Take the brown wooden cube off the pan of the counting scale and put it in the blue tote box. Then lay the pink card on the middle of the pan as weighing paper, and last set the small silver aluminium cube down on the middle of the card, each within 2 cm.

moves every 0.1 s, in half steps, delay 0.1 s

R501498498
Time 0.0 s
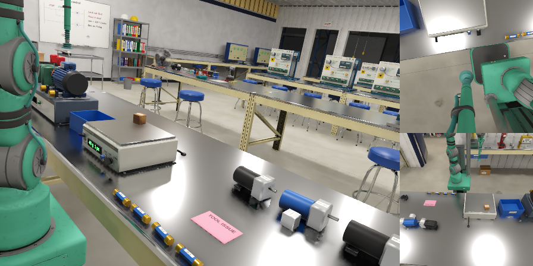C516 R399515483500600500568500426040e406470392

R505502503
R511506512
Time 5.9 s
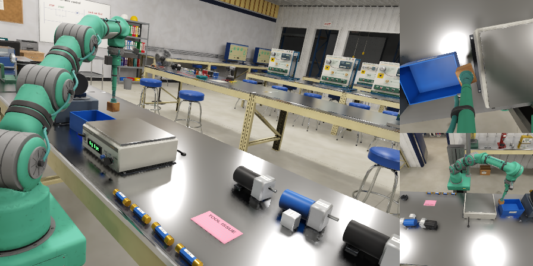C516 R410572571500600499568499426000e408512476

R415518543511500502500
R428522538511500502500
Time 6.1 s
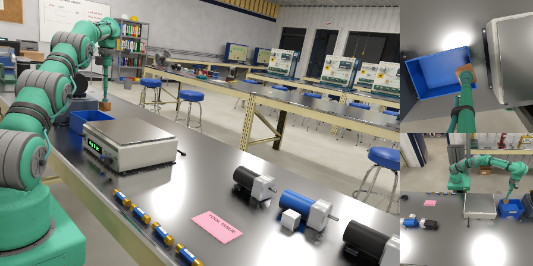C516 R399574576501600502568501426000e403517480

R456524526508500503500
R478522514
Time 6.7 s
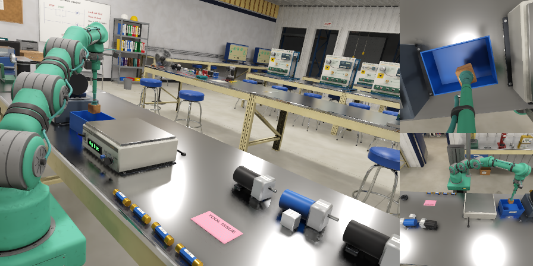C516 R388580582499600507568506427000e398521482

hold
hold
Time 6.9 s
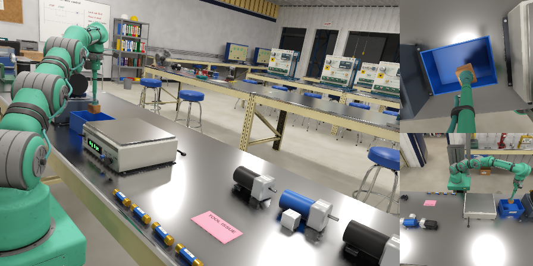C516 R388580581499600507568506427000e398521482

hold
R503500502
R502502504
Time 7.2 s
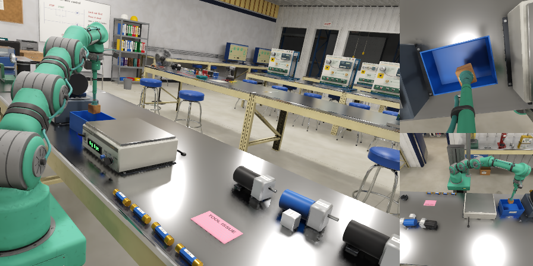C516 R388580581499600507568506427000e398521482

hold
hold
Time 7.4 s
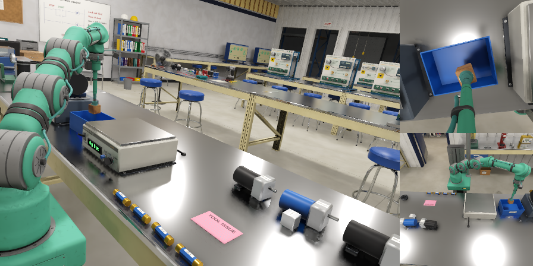C516 R388580582499600507568506427000e398521482

R502498501
hold
R502504501
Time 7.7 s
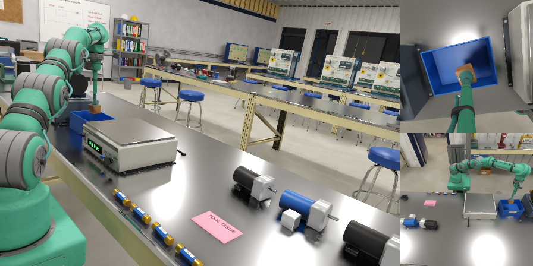C516 R388580582499600507568506427000e398522482

R502512501497500501500
R503528499496500499500
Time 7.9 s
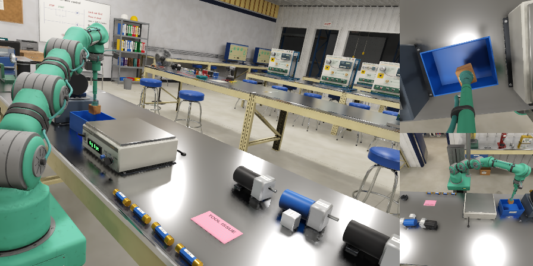C516 R388581582499600507568506427000e398522482

R503550499494500498500
R500562500493500500500
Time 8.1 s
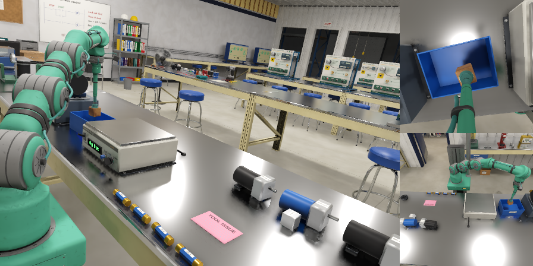C516 R389585582499600505568504426000e398524483

R500572500493500500500
R502566501496500499500
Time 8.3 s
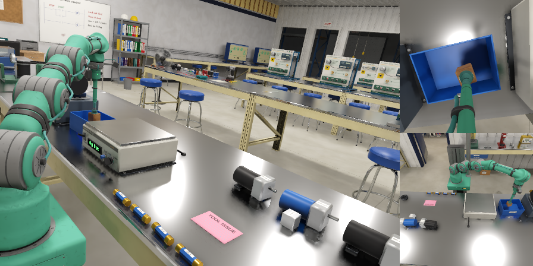C516 R388592582500600502568502426000e397527485

R500550500
R500534500
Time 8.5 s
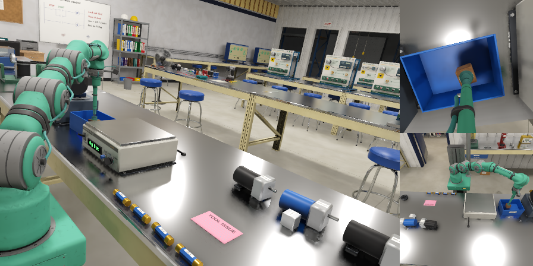C516 R388599582500600500568500426000e397529486

R502522501500500500500
R502516501499500502530
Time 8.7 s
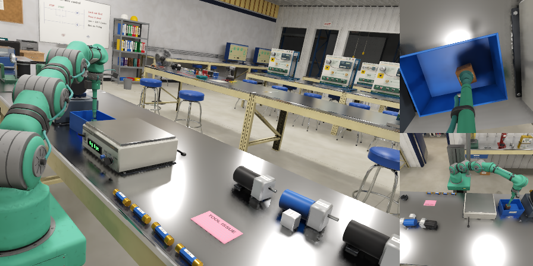C516 R388603581500600501568500426000e397529485

R502512501
R503506499500500500500
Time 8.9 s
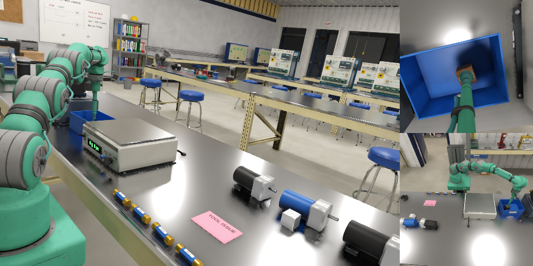C516 R388604582499600500568501426000e397529486

R501506498
hold
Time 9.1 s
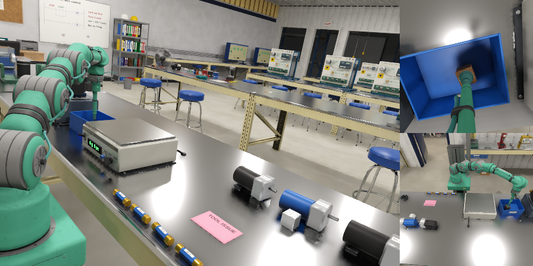C516 R388605582500600500568500426040e397529486

hold
hold
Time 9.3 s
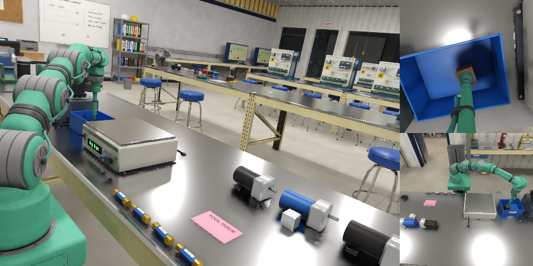C516 R388605582500600500568500426040e397529486

R501498498
hold
hold
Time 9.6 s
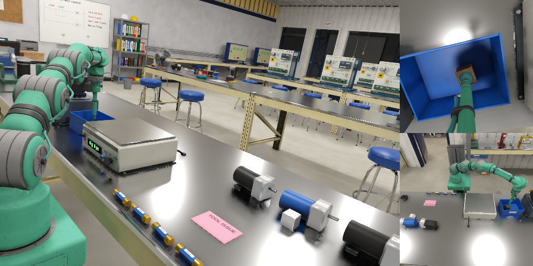C516 R388605582500600500568500426040e397529486

R502488497
R502474497
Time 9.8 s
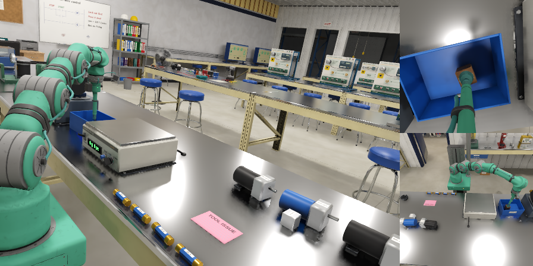C516 R388605582500600500568500426040e397529486

R505452493
R509432487
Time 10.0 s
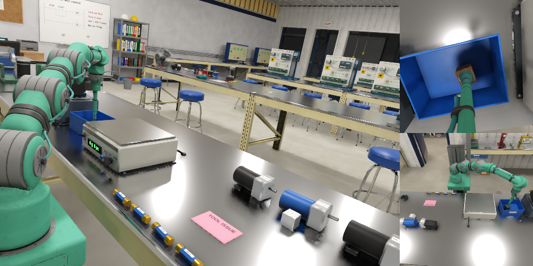C516 R389603582500600500568500426040e398529486

R522418471
R535416456
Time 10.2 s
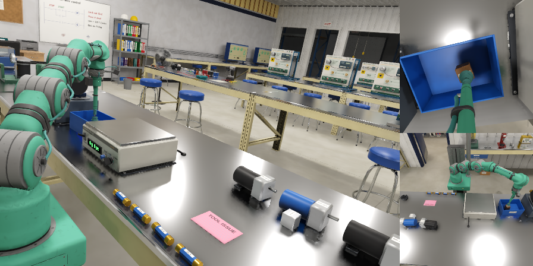C516 R390596581500600500568500426040e398526485

R542432446
R546456444
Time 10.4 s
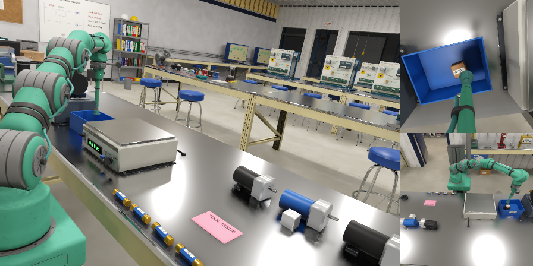C516 R393587577500600501568501426040e400518480

R547468442
R551474436
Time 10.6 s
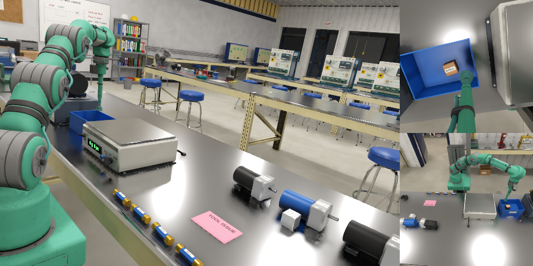C516 R398582571500600501568501426040e402509474

R557482430
R562488424
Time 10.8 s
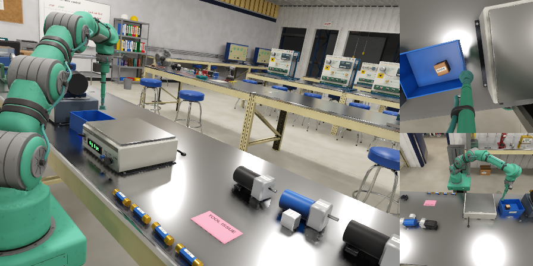C516 R404580564499600501568501426040e405502467

R568494418
R570498415
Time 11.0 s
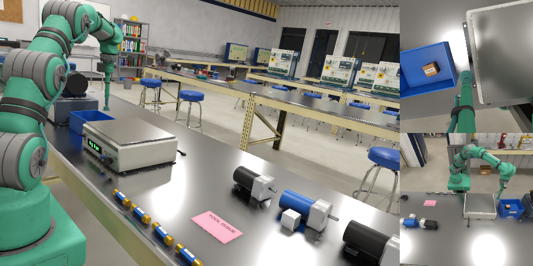C516 R410579556499600501568501426040e408495460

R570500415
R568500415
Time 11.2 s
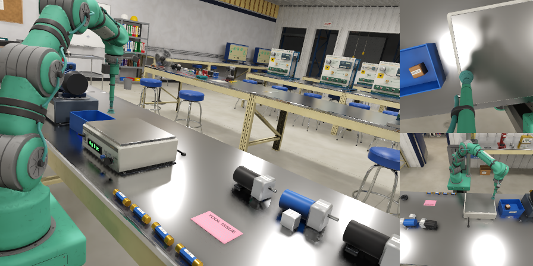C516 R418579547499600501568501426040e410489451

R570500415
R570500415
